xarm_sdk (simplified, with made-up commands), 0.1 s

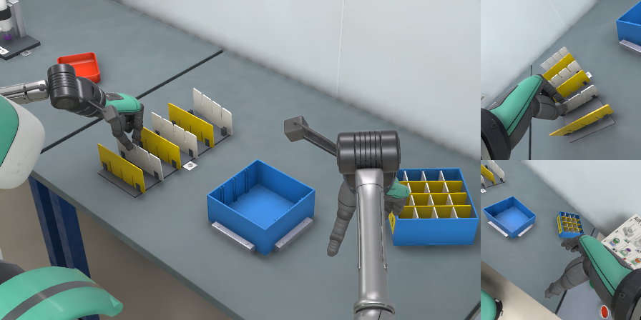R 521 -263 1026, -15 11 -98, 98 18 -13, 96, tips 15 -12 123, 21 106 124, 4 106 125, -13 107 122, -28 104 102. L 570 292 877, 9 1 -100, -100 0 -9, 0, tips 15 -40 124, 16 -53 126, 6 -44 74, -10 -40 65, -21 -39 59. Base. Camera -129 -658 1739, 57 54 -62, 67 -74 -2
right.set_servo_cartesian([521.0, -263.0, 1026.1, -172.6, -7.8, 99.5])
right.set_gripper_position(850)
right.move_thumb(14.9, -12.0, 123.1)
right.move_index(21.1, 105.7, 124.2)
right.move_middle(4.0, 106.3, 125.3)
right.move_ring(-12.5, 106.7, 121.6)
right.move_little(-28.1, 104.4, 102.2)
left.set_servo_cartesian([570.1, 291.6, 876.8, -175.1, 0.6, -90.0])
left.set_gripper_position(0)
left.move_thumb(15.3, -40.2, 124.3)
left.move_index(16.4, -53.4, 126.1)
left.move_middle(6.1, -43.6, 73.6)
left.move_ring(-9.7, -40.3, 65.1)
left.move_little(-20.8, -39.5, 58.8)
base.move(0.0, 0.0, 0.0)

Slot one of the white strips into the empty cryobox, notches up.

right.set_servo_cartesian([520.9, -262.9, 1026.2, -172.6, -7.8, 99.5])
left.set_servo_cartesian([569.8, 291.7, 877.0, -175.1, 0.6, -90.0])
left.move_thumb(16.3, -49.2, 121.3)
left.move_index(18.4, -42.4, 122.1)
left.move_middle(6.1, -43.6, 71.1)
left.move_ring(-9.7, -40.3, 62.1)
left.move_little(-20.8, -39.5, 55.8)
base.move(-0.2, -0.1, 0.0)
